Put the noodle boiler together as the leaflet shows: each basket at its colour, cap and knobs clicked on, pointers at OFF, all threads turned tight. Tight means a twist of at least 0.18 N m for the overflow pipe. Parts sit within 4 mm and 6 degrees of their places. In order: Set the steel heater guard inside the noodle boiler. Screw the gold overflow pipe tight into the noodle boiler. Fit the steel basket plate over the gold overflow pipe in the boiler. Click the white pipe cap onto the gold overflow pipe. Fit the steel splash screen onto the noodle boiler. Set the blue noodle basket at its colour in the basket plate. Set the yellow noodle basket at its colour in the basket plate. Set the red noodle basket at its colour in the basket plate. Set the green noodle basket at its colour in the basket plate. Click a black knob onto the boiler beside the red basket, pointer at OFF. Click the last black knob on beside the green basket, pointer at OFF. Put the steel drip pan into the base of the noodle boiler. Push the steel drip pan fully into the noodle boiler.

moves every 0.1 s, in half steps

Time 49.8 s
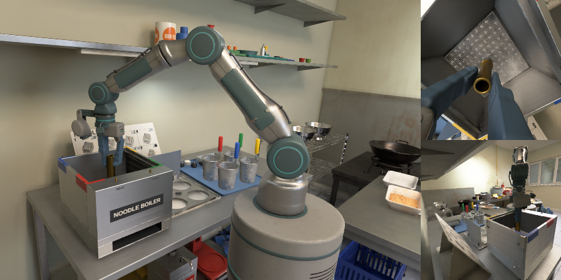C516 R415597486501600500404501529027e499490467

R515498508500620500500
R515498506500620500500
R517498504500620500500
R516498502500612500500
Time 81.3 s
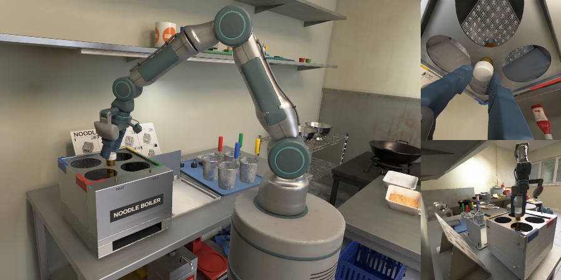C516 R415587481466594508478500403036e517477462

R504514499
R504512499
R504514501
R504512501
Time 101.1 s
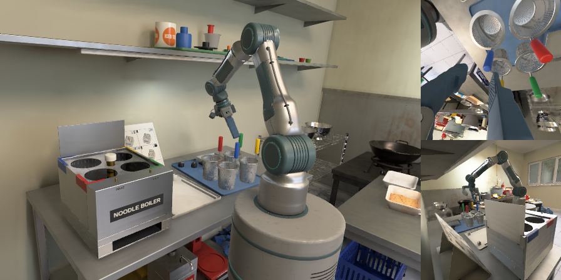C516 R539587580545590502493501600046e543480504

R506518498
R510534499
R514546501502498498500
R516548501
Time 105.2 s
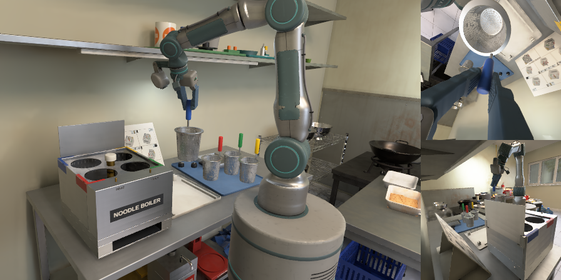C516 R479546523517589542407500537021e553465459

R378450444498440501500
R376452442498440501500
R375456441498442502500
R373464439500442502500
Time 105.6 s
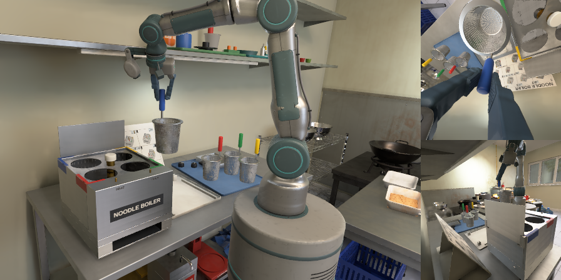C516 R453537511499589545400501496021e546466458

R374470440500442502500
R371474439500444502500
R372476437498446502500
R371478437499448502500
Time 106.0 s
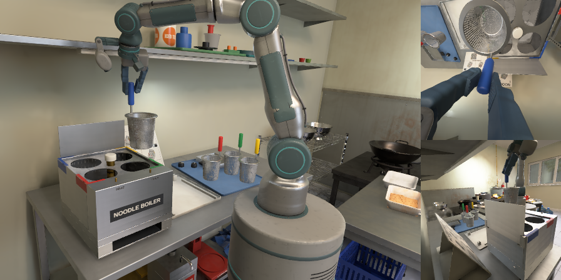C516 R427532499482589541409501458021e534469458

R372480438499450502500
R373482440499454502500
R376486442499458502500
R383496449500462503500
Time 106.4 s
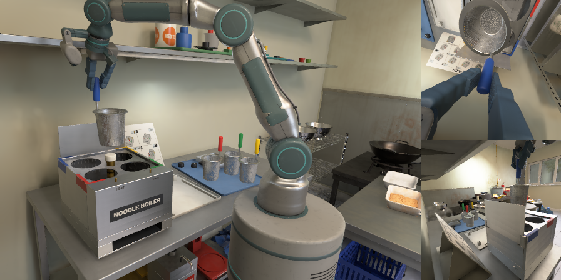C516 R401529487471590533427501432021e517477457

R394506460500468503500
R414522476500476503500
R433536488500482503500
R454548504501486502500
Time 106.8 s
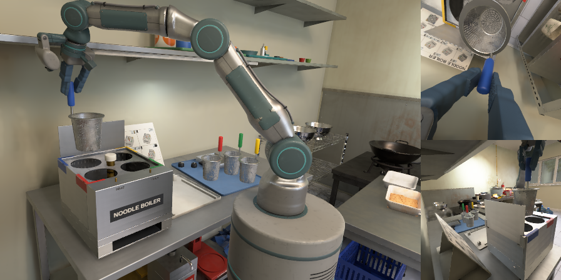C516 R383535482465589528438500421021e502487457

R473550514500488500500
R486540515500492500500
R495522511500494500500
R501508504
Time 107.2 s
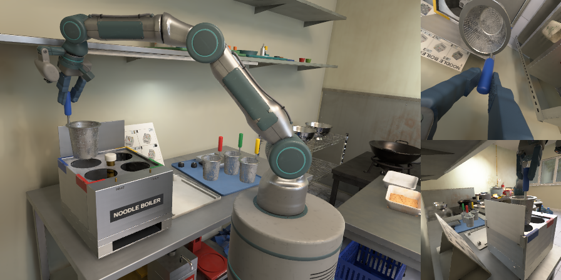C516 R380542485463589526443501418021e499489459

hold
hold
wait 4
R507496500
hold
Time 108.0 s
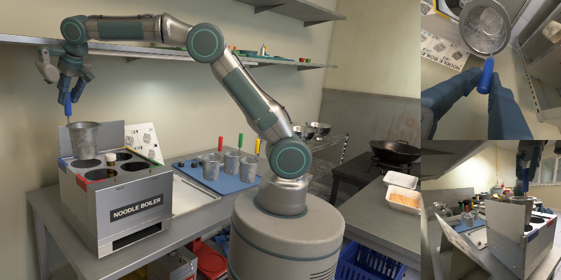C516 R380543485463589526443501418021e499489459

R507494500
hold
hold
R503508498
R502522496501502497500
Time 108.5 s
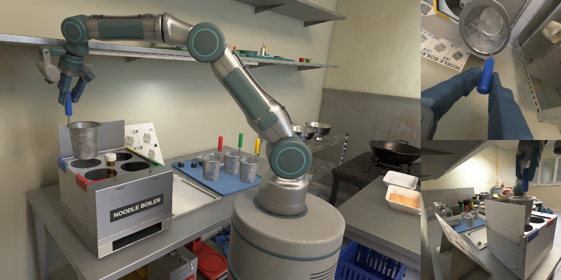C516 R380543485463589526443500418021e499489459

R504542495501504497500
R502558496
R505570497
R505576497
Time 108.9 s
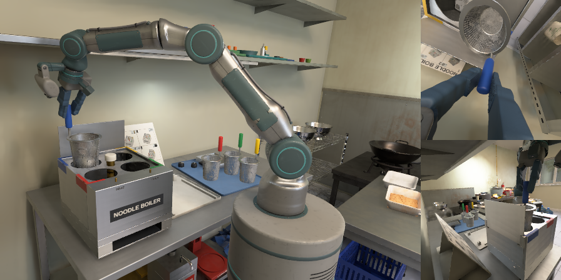C516 R380555485464589527442501419021e498490459

R505578497
R504572499
R504558499
R504542499
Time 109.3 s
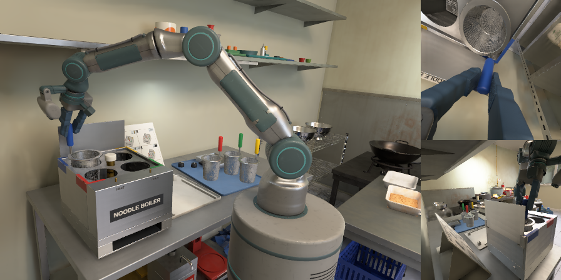C516 R380571485464589527442501419021e496492459

R506528498
R504518499
R504514499
R504510499
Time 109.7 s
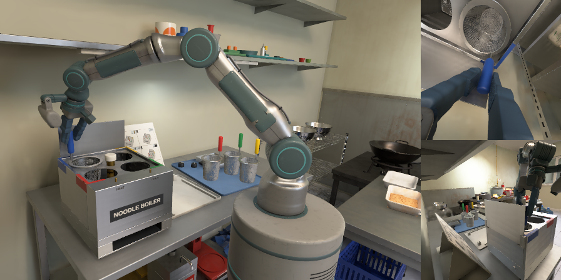C516 R380577484464590527442501419021e495493459

R504504499
hold
hold
hold
hold
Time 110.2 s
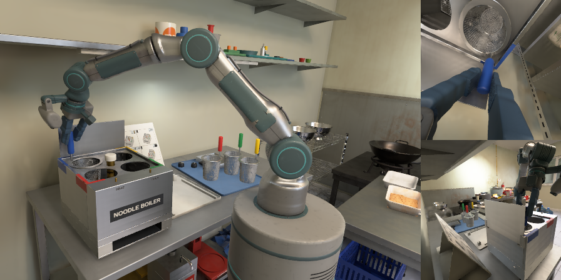C516 R380577484464589527442501419021e495493459

R503504498502496499500
R502504499502492499500
R502504499
R503504501500498500523
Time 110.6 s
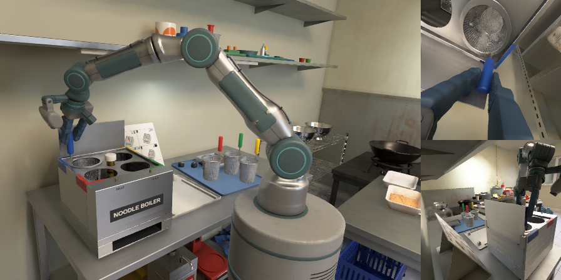C516 R380577484463589526445501417021e495493459

hold
hold
hold
hold
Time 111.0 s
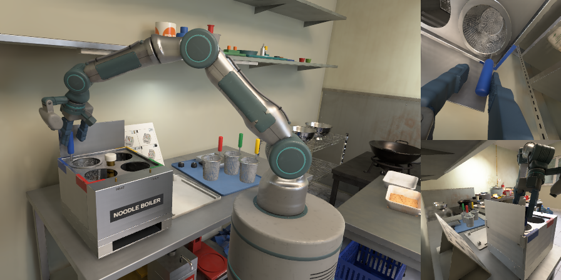C516 R380578484464589526445501417044e495493459

hold
R503496498
R499496491
R496492486
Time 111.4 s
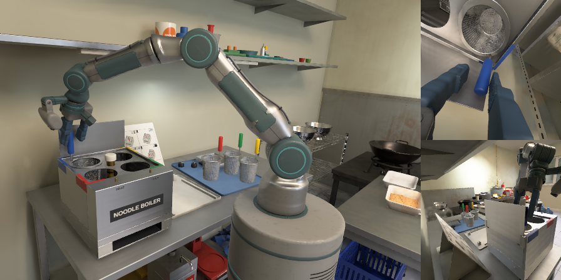C516 R380577483463589526445501417044e495493459

R501474487
R511454491
R518434491
R523426492500500500503
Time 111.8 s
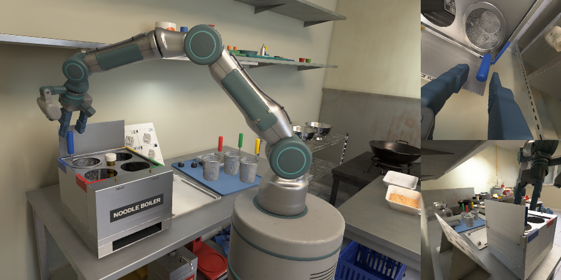C516 R381568481463589526445501417044e497490458

R538432504500502500500
R555444519500504500500
R583458539501508502500
R603470553502512503500
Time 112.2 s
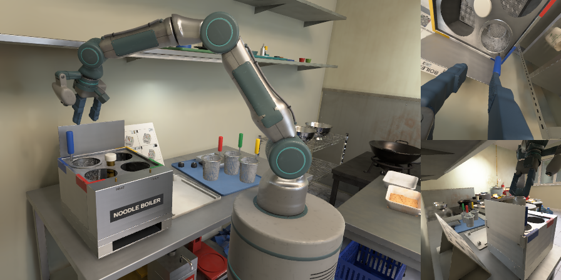C516 R394558487463589528441501419047e508482458

R619482566502516503500
R622494572502518503500
R625502575504520502500
R624506577504522502500
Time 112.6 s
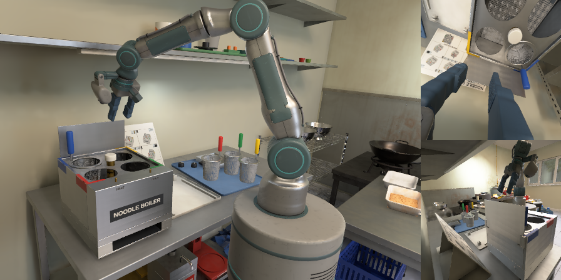C516 R419557502465587534431501427047e528471460

R625508576504526502500
R625510577506528503500
R624512578507528504500
R625512578507528504500
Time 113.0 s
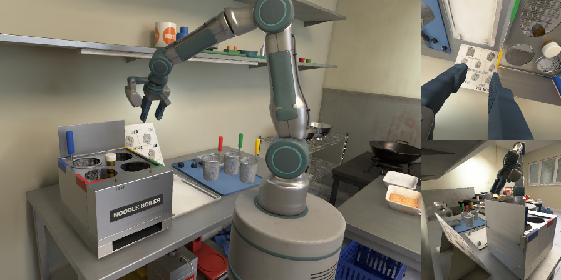C516 R445560518469585543419500441047e544467460

R626512580506528502500
R626512578506530502500
R625512579508532503500
R625512579510532503500
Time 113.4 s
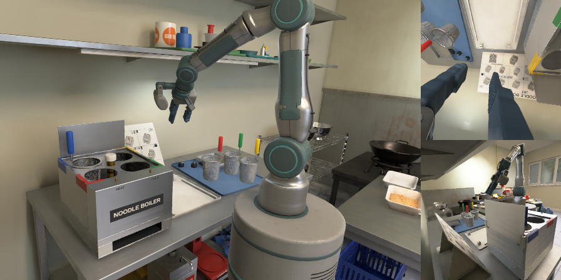C516 R470563534476582553409500459047e556465458

R626512579508532502500
R625512579508532501500
R625512579508532501500
R625512579510530501500
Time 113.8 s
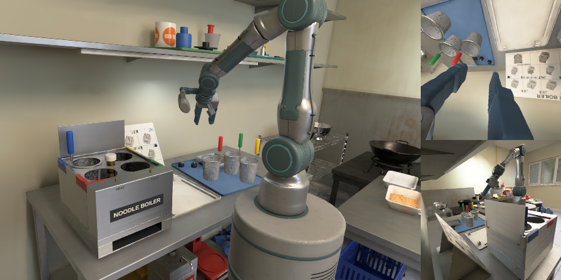C516 R496566550487579560402499480047e562464456

R627512580510530500500
R628514579510530500500
R627514578508528499500
R624514578508528499500
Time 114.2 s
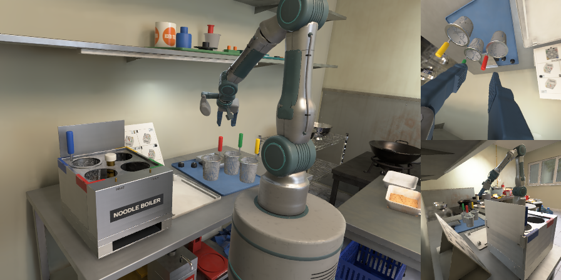C516 R522570566498575566400499498047e562464458

R625514579508526498500
R625516579508524498500
R622520578508524498500
R617524578508522497500
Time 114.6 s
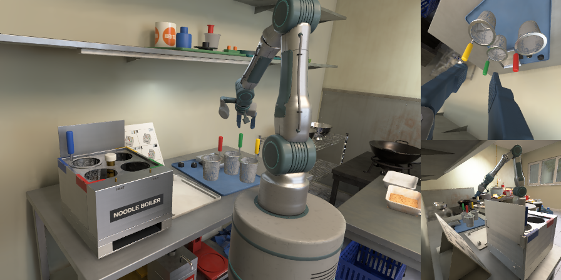C516 R547574582510572568401499515047e561465467

R607530575506518497500
R594534567506514497500
R572536555504512497500
R550534542503508497500
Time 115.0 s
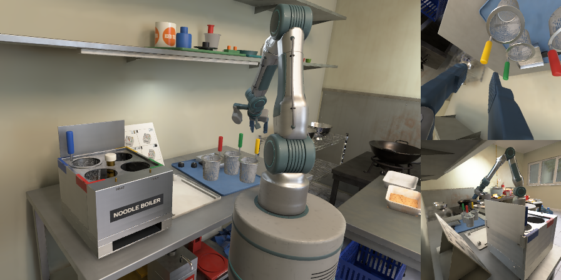C516 R564582595516571569403500524047e562468482

R531526528
R519516518504504499500
R508506508
hold
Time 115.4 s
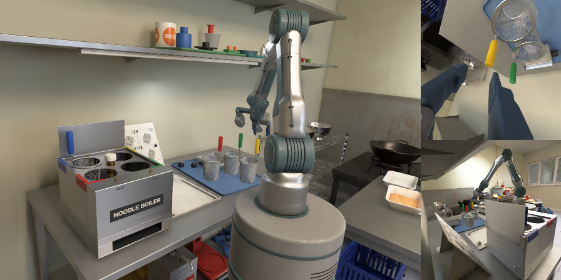C516 R568586598518570569403500526047e562471489

hold
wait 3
R499498496
R497498495
hold
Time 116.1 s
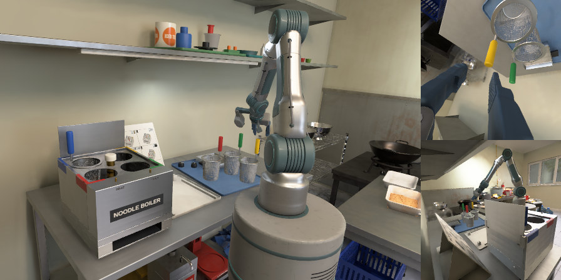C516 R567586598518570569403500526047e562471489

R497498497
hold
hold
R501506502
R502518506500498500500
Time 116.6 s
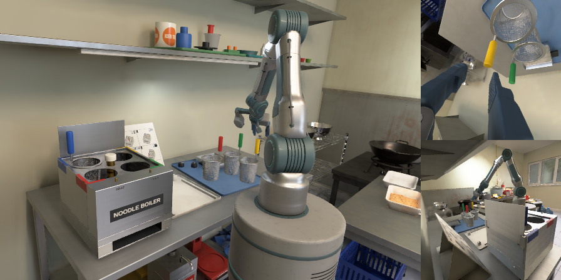C516 R567587599518570569403500526047e562471490

R501534512
R502542516
R502544516
R501538514
